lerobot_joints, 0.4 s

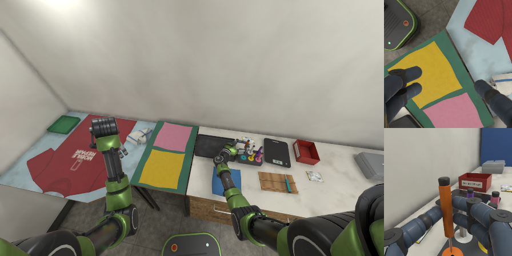R joints -3 10 62 -108 -40 -152, 622 -393 983, 27 -96 -7, -96 -27 1, 10, tips 0 -15 145, 12 13 147, -12 12 146. L joints 9 15 121 -20 -100 -158, 528 333 1150, -1 0 -100, 75 66 0, 66, tips 0 42 145, 12 -41 146, -12 -41 146. Torso joints 768. Base. Camera 112 -5 1771, 65 -4 -76, -7 -100 0
{"right_j1.pos": -3.2, "right_j2.pos": 9.6, "right_j3.pos": 61.6, "right_j4.pos": -108.4, "right_j5.pos": -39.7, "right_j6.pos": -151.9, "right_grip.pos": 8, "right_thumb_x.pos": 0.0, "right_thumb_y.pos": -14.7, "right_thumb_z.pos": 145.0, "right_index_x.pos": 11.5, "right_index_y.pos": 12.7, "right_index_z.pos": 146.6, "right_middle_x.pos": -11.5, "right_middle_y.pos": 12.4, "right_middle_z.pos": 146.4, "left_j1.pos": 9.3, "left_j2.pos": 14.7, "left_j3.pos": 120.8, "left_j4.pos": -20.3, "left_j5.pos": -99.6, "left_j6.pos": -158.1, "left_grip.pos": 52, "left_thumb_x.pos": 0.0, "left_thumb_y.pos": 42.1, "left_thumb_z.pos": 145.1, "left_index_x.pos": 11.5, "left_index_y.pos": -40.7, "left_index_z.pos": 146.5, "left_middle_x.pos": -11.5, "left_middle_y.pos": -40.7, "left_middle_z.pos": 146.5, "t1.pos": 768.1, "forward.pos": 0.0, "left.pos": 0.0, "turn_left.pos": 0.0}

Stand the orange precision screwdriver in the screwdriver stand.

{"right_j1.pos": -3.2, "right_j2.pos": 10.7, "right_j3.pos": 57.5, "right_j4.pos": -112.5, "right_j5.pos": -41.0, "right_j6.pos": -147.3, "right_grip.pos": 0, "right_thumb_x.pos": 0.0, "right_thumb_y.pos": -7.5, "right_thumb_z.pos": 142.0, "right_index_x.pos": 11.5, "right_index_y.pos": 6.1, "right_index_z.pos": 144.4, "right_middle_x.pos": -11.5, "right_middle_y.pos": 5.8, "right_middle_z.pos": 144.6, "left_j1.pos": 9.3, "left_j2.pos": 14.7, "left_j3.pos": 120.8, "left_j4.pos": -20.3, "left_j5.pos": -99.6, "left_j6.pos": -158.1, "left_grip.pos": 52, "left_thumb_x.pos": 0.0, "left_thumb_y.pos": 42.3, "left_thumb_z.pos": 145.1, "left_index_x.pos": 11.5, "left_index_y.pos": -41.1, "left_index_z.pos": 146.5, "left_middle_x.pos": -11.5, "left_middle_y.pos": -41.1, "left_middle_z.pos": 146.5, "t1.pos": 768.1, "forward.pos": 0.0, "left.pos": 0.0, "turn_left.pos": 0.0}
